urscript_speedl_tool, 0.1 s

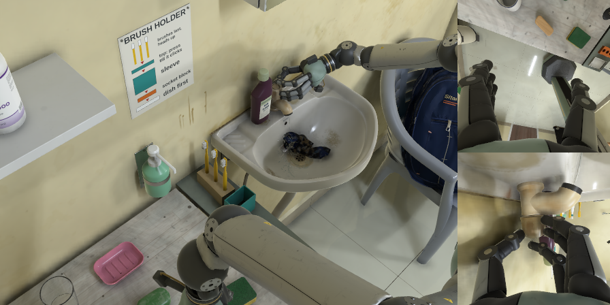R 178 1082 1226, -89 31 -34, 36 0 -93, 30, tips 0 -24 144, 23 20 146, 0 24 147, -23 -5 141. L -28 919 384, 0 100 0, 53 0 85, 126, tips 0 76 145, 23 -74 147, 0 -74 147, -23 -74 147. Base. Camera 1259, 1 75 66, 100 -1 0

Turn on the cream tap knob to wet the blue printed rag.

speedl(in_tool([0.000, 0.000, 0.000, 0.00, 0.00, 0.00]), a=5) # right
rq_move(225) # right
set_thumb([0.000, 0.000, 0.000]) # right
set_index([0.000, 0.000, 0.000]) # right
set_middle([0.000, 0.000, 0.000]) # right
set_ring([0.000, 0.000, 0.000]) # right
speedl(in_tool([0.000, 0.000, 0.000, 0.00, 0.00, 0.00]), a=5) # left
rq_move(0) # left
set_thumb([0.000, 0.000, 0.000]) # left
set_index([0.000, 0.000, 0.000]) # left
set_middle([0.000, 0.000, 0.000]) # left
set_ring([0.000, 0.000, 0.000]) # left
set_base([0.000, 0.000, 0.00])
